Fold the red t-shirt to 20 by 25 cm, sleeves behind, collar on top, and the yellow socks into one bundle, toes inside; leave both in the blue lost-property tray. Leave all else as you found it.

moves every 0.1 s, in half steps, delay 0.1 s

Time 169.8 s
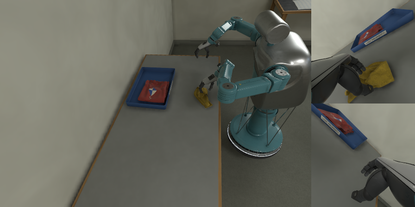C546 R575712583500600500403500523061t515509624i521585625m504584625e649672631 L566725491491600500597508525047t515484625i521422625m504422625e576669428

L500530500496498499500e498488518
L500524500e499494509
Le499498504
L500504500
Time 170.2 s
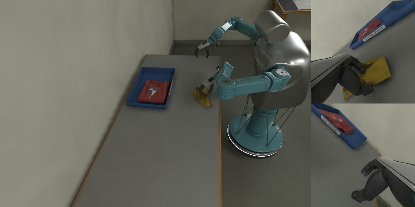C546 R575712583500600500403500523061t515509624i521585625m504584625e649672631 L566730491492600497596509525047t515484625i521422625m504422625e575668431

hold
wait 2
Lt500493500i500505500m500505500
Le501488503
L497500501m500505500
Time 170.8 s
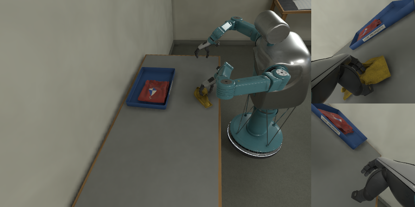C546 R575712583500600500403500523061t515509624i521585625m504584625e649672631 L566730491492600498596509525042t515481625i521424625m504424625e575667431

Lt500495500i500504500m500505500
L500500500t500495500i500504500m500505500
Li500504500m500505500
Lt500495500i500504500m500505500
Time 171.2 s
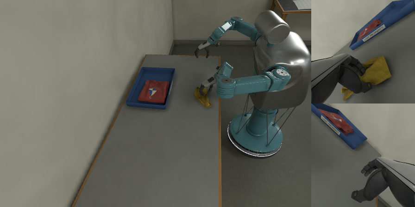C546 R575712583500600500403500523061t515509624i521585625m504584625e649672631 L566730491492600498596509525030t515475625i521429625m504430625e575666431

Lt500495500i500504500m500505500
Lt500495500i500504500m500505500
Lt500495500i500504500m500505500
Lt500495500i500504500m500505500
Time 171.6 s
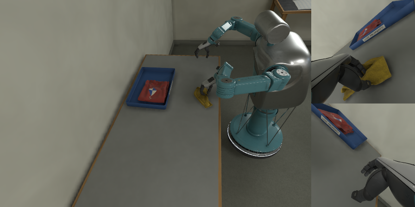C546 R575712583500600500403500523061t515509624i521585625m504584625e649672631 L566730491492600498596509525019t515469625i521434625m504436625e575666431

Lt500495500i500504500m500505500
Lt500495500i500504500m500505500
Lt500495500i500504500m500505500
Lt500495500i500504500m500506500
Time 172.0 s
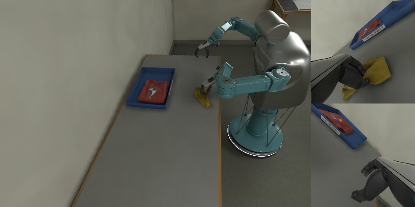C546 R575712583500600500403500523061t515509624i521585625m504584625e649672631 L566730491492600498596509525008t515463625i521439625m504442626e575666431

Lt500494500i500504500m500506500
Lt500494499i500505500m500506499
Lt500494499i500505500m500506499
Lt500494499i500506500m500506499
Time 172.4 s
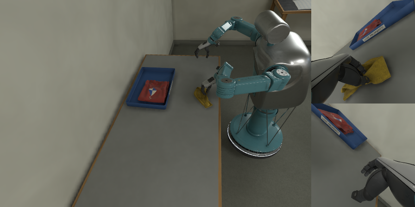C546 R575712583500600500403500523061t515509624i521585625m504584625e649672631 L566730491492600498596509525000t516459625i522443626m504448626e575666431

Lt500498499i500507499
Li499508499
Li499508498
Lt500494499i499504499
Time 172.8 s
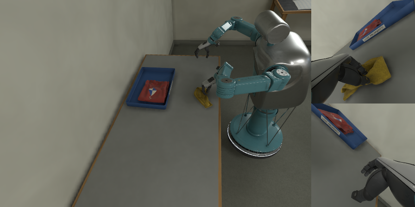C546 R575712583500600500403500523061t515509624i521585625m504584625e649672631 L566730491492600498596509525000t515462626i522447626m503451626e575666431

Lt501481494i499510496m501506497
Lt503468486i498518491m502510494
Lt505460479i497525487m502514492
hold
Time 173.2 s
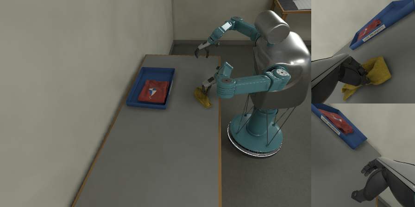C546 R575712583500600500403500523061t515509624i521585625m504584625e649672631 L566730491492600498596509525000t516461626i521447626m507451626e575666431

L498500499e501486503
Lt504462480e501484503
hold
L497500501
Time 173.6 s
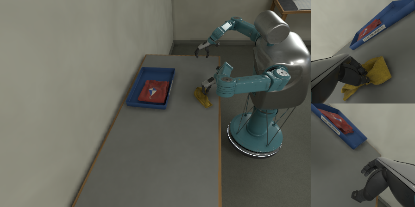C546 R575712583500600500403500523061t515509624i521585625m504584625e649672631 L566730491492600497596509525000t516460625i522447626m504452626e575664431

hold
hold
L498500499
hold
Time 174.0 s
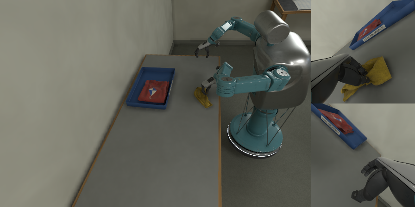C546 R575712583500600500403500523061t515509624i521585625m504584625e649672631 L565730491492600497596509525000t516460625i522447626m504452626e575664431

L498500499
L497500501
hold
L497498501
